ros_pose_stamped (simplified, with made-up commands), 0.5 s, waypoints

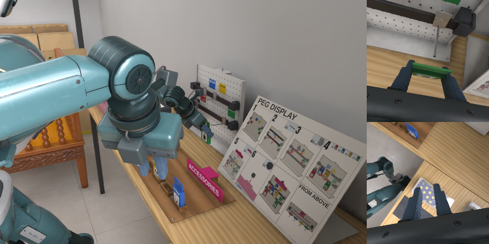R 306 -354 308, 25 34 -91, 79 -61 -1, 22. L 660 159 95, 64 5 -77, 9 -100 1, 49. Base. Camera 196 -765 574, 34 85 -39, 93 -37 0
right_pose: {position: {x: 0.3064, y: -0.3540, z: 0.3077}, orientation: {x: -0.878, y: -0.428, z: -0.189, w: 0.099}}
right_gripper: {position: 0.0221}
left_pose: {position: {x: 0.6598, y: 0.1591, z: 0.0946}, orientation: {x: -0.940, y: -0.044, z: -0.338, w: 0.010}}
left_gripper: {position: 0.0491}
base: {forward: 0.0000, left: 0.0000, turn_left: 0.000}

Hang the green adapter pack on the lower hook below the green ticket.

right_pose: {position: {x: 0.3062, y: -0.3538, z: 0.3077}, orientation: {x: -0.878, y: -0.428, z: -0.189, w: 0.099}}
left_pose: {position: {x: 0.6795, y: 0.1574, z: 0.0879}, orientation: {x: -0.943, y: -0.043, z: -0.328, w: 0.014}}
left_gripper: {position: 0.0463}
base: {forward: -0.0001, left: 0.0002, turn_left: 0.000}
